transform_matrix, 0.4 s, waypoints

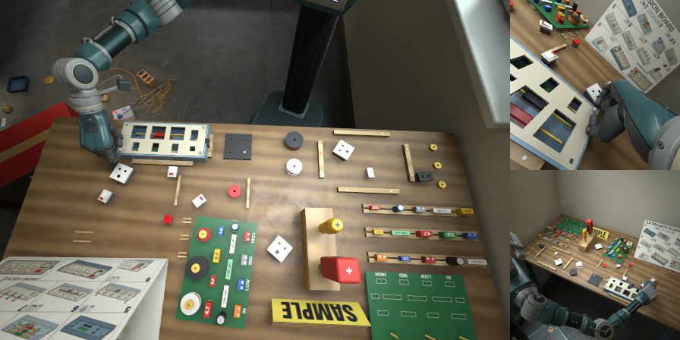R 679 -363 36, 7 4 -100, 87 48 8, 10, tips 17 29 105, 18 64 108, 6 43 72, -10 41 64, -22 40 58. Base. Camera 776 104 667, -30 -12 -95, -39 92 1
matrix: -0.484 0.872 0.072 0.679 0.875 0.482 0.040 -0.363 0.000 0.082 -0.997 0.036; gripper: 0.010; thumb: 0.017 0.029 0.105; index: 0.018 0.064 0.108; middle: 0.006 0.043 0.072; ring: -0.010 0.041 0.064; little: -0.022 0.040 0.058
base: 0.000 0.000 0.000

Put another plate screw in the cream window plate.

matrix: -0.483 0.872 0.071 0.679 0.875 0.482 0.041 -0.363 0.001 0.082 -0.997 0.039; gripper: 0.012; thumb: 0.018 0.025 0.108; middle: 0.006 0.043 0.074; ring: -0.010 0.040 0.066; little: -0.021 0.039 0.060
